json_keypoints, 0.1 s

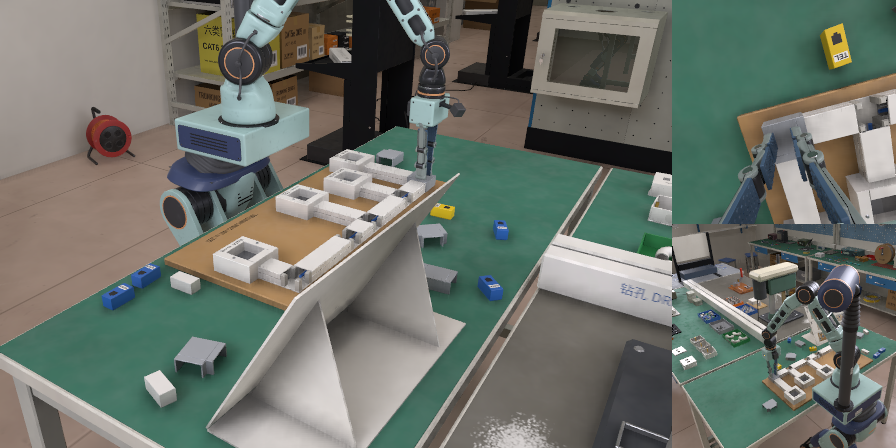R 429 172 63, 0 0 -100, 0 -100 0, 22. Base. Camera 977 -1149 613, -46 77 -45, 85 52 2
{"arm": {"points": [429.0, 172.5, 183.2, 428.8, 193.5, 63.2, 428.6, 151.3, 63.3]}, "base": [0.0, 0.0, 0.000]}

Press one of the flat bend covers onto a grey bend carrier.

{"arm": {"points": [429.9, 173.3, 178.2, 429.7, 194.3, 58.3, 429.6, 152.5, 58.2]}, "base": [0.0, -0.1, 0.000]}
